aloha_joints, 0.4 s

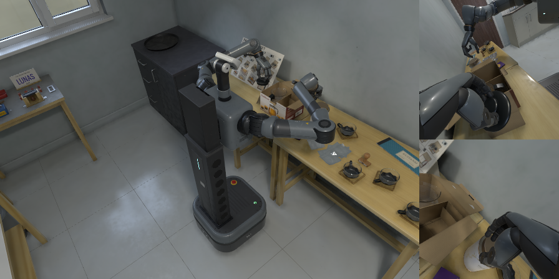R joints 68 78 -59 128 65 -68 58, 565 -149 954, 0 0 -100, 97 22 0, 35, tips 17 21 124, 26 73 125, 6 73 125, -13 40 67. L joints 47 68 -25 99 117 -90 -41, 533 231 948, -14 -6 -99, -11 99 -4, 35, tips 17 -22 123, 26 -72 125, 6 -74 125, -14 -43 57. Torso joints 535. Base. Camera -653 -1007 2055, 36 63 -69, 80 -58 -11
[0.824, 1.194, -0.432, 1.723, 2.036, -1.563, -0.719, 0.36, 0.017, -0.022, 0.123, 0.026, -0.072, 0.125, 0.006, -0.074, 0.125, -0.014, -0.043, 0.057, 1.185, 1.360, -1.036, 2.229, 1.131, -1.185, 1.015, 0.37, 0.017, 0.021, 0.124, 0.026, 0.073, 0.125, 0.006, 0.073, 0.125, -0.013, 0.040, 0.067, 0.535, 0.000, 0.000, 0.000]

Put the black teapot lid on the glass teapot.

[1.128, 0.813, -0.605, 1.371, 1.973, -1.789, -0.919, 0.21, 0.018, -0.038, 0.120, 0.026, -0.065, 0.124, 0.006, -0.065, 0.123, -0.013, -0.043, 0.057, 1.184, 1.360, -1.036, 2.229, 1.131, -1.184, 1.016, 0.37, 0.017, 0.021, 0.124, 0.026, 0.072, 0.125, 0.006, 0.073, 0.125, -0.013, 0.040, 0.066, 0.535, 0.000, 0.000, 0.000]
